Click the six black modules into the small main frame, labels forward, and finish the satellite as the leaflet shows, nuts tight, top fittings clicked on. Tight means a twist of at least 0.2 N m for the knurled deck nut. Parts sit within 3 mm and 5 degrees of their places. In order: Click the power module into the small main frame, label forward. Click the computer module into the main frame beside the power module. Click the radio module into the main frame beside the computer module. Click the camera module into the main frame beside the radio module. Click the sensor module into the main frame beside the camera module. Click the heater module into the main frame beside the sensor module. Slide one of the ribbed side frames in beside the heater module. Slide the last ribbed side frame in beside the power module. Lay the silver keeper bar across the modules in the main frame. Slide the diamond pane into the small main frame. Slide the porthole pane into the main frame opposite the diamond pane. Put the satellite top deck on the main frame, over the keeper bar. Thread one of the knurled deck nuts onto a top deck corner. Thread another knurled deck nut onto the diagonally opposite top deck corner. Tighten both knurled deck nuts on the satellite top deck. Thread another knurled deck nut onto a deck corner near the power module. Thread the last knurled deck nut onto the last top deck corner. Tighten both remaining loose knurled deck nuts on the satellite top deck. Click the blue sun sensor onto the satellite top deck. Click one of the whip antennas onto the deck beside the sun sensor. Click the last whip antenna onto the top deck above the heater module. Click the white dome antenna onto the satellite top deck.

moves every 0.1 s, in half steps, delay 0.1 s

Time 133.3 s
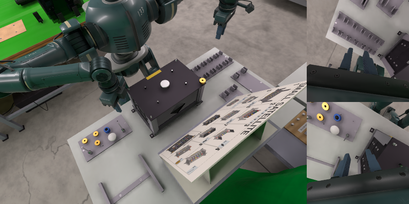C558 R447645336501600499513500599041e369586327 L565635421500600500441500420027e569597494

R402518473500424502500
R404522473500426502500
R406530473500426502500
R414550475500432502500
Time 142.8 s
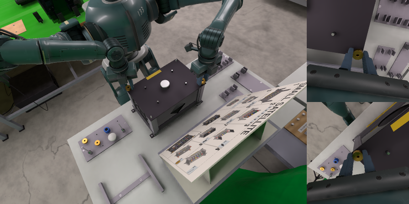C558 R457645360501600500600499495025e395558331 L538646363500600500593500536024e571590430

R502500498500592500500 L502498498500586500500
R502500498500566500500 L502498498500562500500
R502500498500536500500 L500498498500534500500
hold
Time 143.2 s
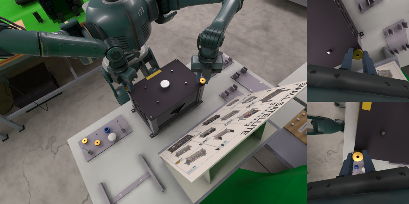C558 R457646360501600500580500440025e396554335 L538646363500600500598500481024e571591430

hold
R502500498500500500515 L500498500500500500514
R502500498500500500508 L500498500500500500508
hold
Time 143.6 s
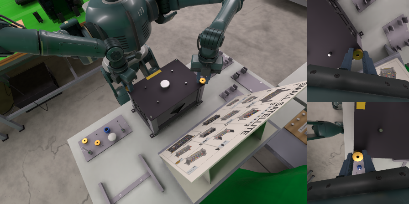C558 R458645360501600500578500438029e396554335 L538646363500600500598500479026e571591430

L500500500
R500500502500494500500 L500500500500496500500
R500500502500476500500 L500500500500478500500
R500500500500454500500 L500500500500454500500
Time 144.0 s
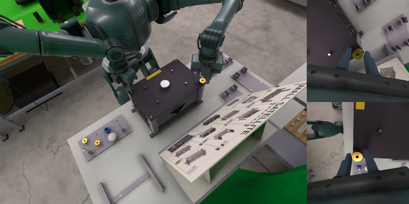C558 R458646360501600500579500439033e396554335 L538646363500600500598500480032e571591430

R498500500500428500500 L500502500500426500500
R500500500500406500500e494524479 L500502500500406500500e498486500
R500500500500396500500 L500500500500396500500
R500500500500394500500 L500498500500392500500
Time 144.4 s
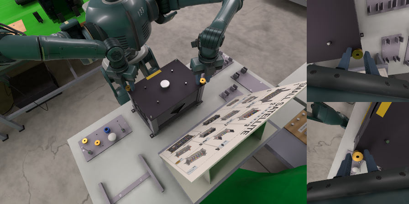C558 R458645360500600500600500494033e395560331 L538646363500600500593500538032e571589430

R500500500500392500500e496528480 L500500500500392502500
R500500500500392500500 L500502500500394502500
R500500500500394498500e495524486 L500500500500394500500e496484500
R500502500500394498500 L500500500502392500500
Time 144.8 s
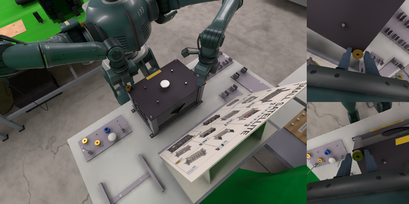C558 R458645360500600500581500559033e394564327 L538646363500600500548500588032e571587430

R500502500500392500500 L500498500500392500500
R500500500500392500500e499522488 L500500500500394500500
R500500500500394500500 L500500500500394500500
R498500500500394500500 L500500500500392500500e494482500
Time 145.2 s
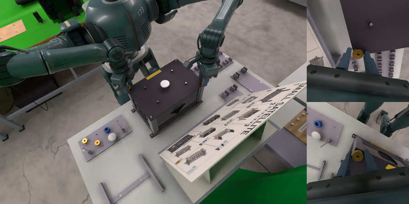C558 R458646360500600501516499599033e394569324 L538646363500600500472500596032e570585430

R500500500500392500500 L500500500500392500500
R500500500500392498500e497520492 L500500500500392500500
R500500500500394498500 L500500500500394500500
R500500500500394500500 L500500500500394500500e492482499
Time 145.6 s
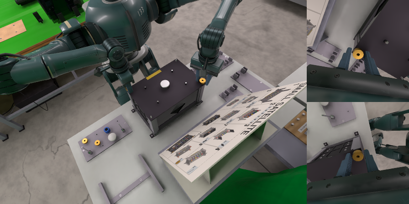C558 R458645360501600500434500575033e394575322 L538646363500600500408500538032e569581431

R500500500500392500500e503516492 L498500500500392500500
R500500498500392500500 L500500500500392500500
R500500500500394500500 L500500500500394500500
R500502500500394500500e502516494 L500500500500394500500
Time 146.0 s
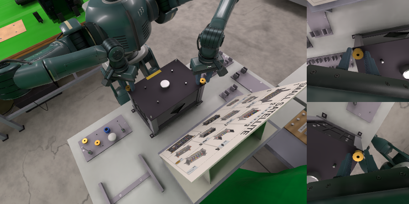C558 R458645360501600500400501506033e394579320 L538646363500600500408500462032e567577431

R500500500500392500500 L500500500500392500500
R500500500500392500500 L500500500500392500500e488478499
R500500500500394500500e502514496 L500500500500394500500
R500500500500394500500 L500498500500394500500
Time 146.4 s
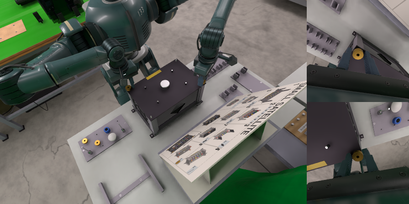C558 R458645360501600501425501434033e394582319 L538646363500600500462500408032e565573431

R500500500500394500500e500514494 L500500500500394500500
R500502500500396500500 L500500500500398500500
R500500500500414500500 L500500500500414500500
R500500500500438500500 L500500500500436500500
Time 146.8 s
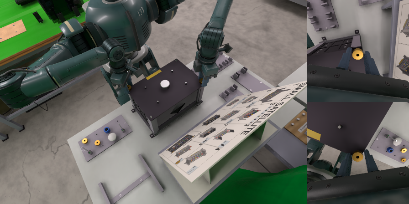C558 R458646360500600500491500400033e395586318 L538646363501600500535499406032e562569430

R500500500500466500500e500500500 L500500500500466502500
hold
hold
hold
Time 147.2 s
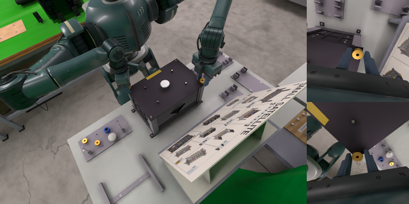C558 R458645360500600500513500401033e395586318 L538646363500600500555500416032e562568430

R500500500500502500468 L500500500502500500468
hold
R500500500500500500500
hold
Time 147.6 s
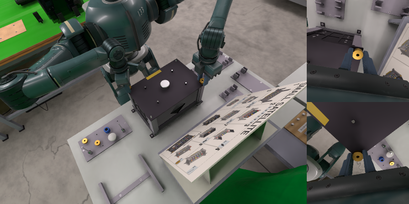C558 R458645360500600500512500401025e395586318 L538646363500600501555501416025e562568430

R500500500500504500500 L500500500498504500500
R500500500500522500500 L500500500498522500500
R500500500500544500500 L500500500500546500500
R500500500500574500500e498488504 L500500500500574500500e506510498
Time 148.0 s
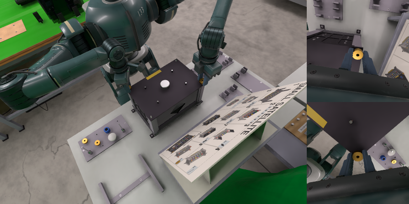C558 R458645360500600500496500400025e395586318 L538646363500600500540500408024e563569430

R500500498500596500500 L500500500500594500500
R500500498500606500500 L500500500500604500500
R500500498500608500500e497482508 L500500500498608500500
R500500498500608500500 L500500500498608500500
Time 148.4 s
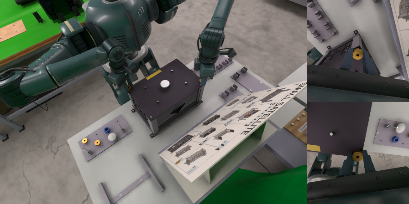C558 R458646360501600501437501422025e394584318 L538646363500600500478500402024e564572430

R500500498500610500500 L500500500500608500500
R500500498500610500500e500480506 L500500502500606500500e506514502
R500500498500608500500 L500500502500608500500
R500500498500608500500 L500500502500608500500
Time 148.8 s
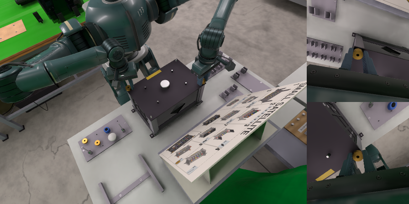C558 R458646360501600501400501491025e394580320 L538646363500600500416500446024e566576430

R500500498500608502500e501480508 L500500502500608500500
R500500498500608502500 L500500502500606500500
R500498498500608500500 L500500502500606500500
R500498498500608500500e501478510 L502500502500608500500e504512504
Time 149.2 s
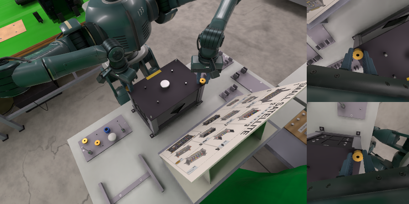C558 R458646360501600501430500571025e394575322 L538646362500600500405500531024e569581430

R500498498500610502500 L502500502500608500500
R500498498500608502500 L502500502500606500500
R500498500500608502500e501476512 L502500502500608500500
R500498500500608500500 L502500502500608500500
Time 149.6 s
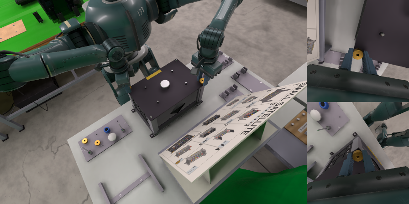C558 R458646360501600501502499600025e394571324 L538646363500600500455500589024e570584430

R500498500500610500500 L502500502500608500500e502508500
R500498500500608502500e503474514 L502498500500606500500
R502498500500608502500 L502498500500606500500
R502498500500608500500e503472518 L502498500500606500500
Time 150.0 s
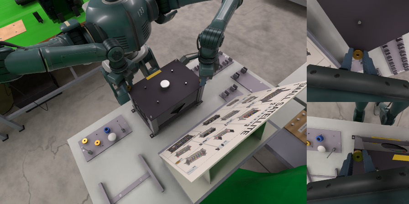C558 R457646360500600500572499569025e394566327 L538646363500600500532500595024e570586430

R502498500500610500500 L502498500500608500500
R502498500500608500500 L502498500500608500500
R502498500500608500500e502468520 L502498500500608500500e502506500
R502498500500608500500 L502498500500608500500
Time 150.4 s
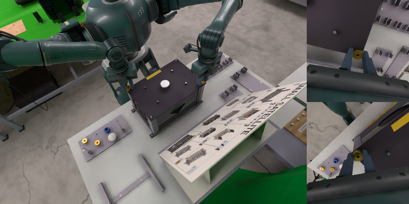C558 R457646360500600500600500497025e395560331 L538646363500600500590500545024e571589430

R502496500500606500500 L502498500500604500500
R502496500500586500500 L502498498500584500500
R502496500500562500500e503478518 L502498498500562500500
R502496500500534500500 L500498498500534500500
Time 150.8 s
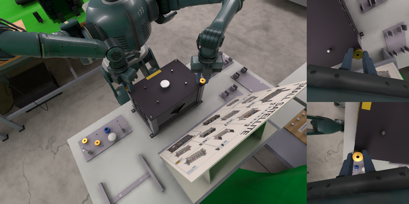C558 R457646360500600500579500438025e396554335 L538646363500600500599500484024e571591430

hold
hold
R502496500500500500514 L500498500500500500514
R502496500500500500508 L500498500500500500508
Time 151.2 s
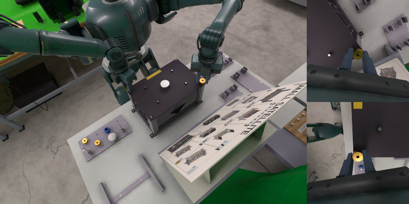C558 R457646360500600500575500434026e396554336 L538646363500600500598500479026e571591430

L500500500
hold
R500502500502496500500 L500502500500496500500
R500500500500478500500 L500502500500478500500
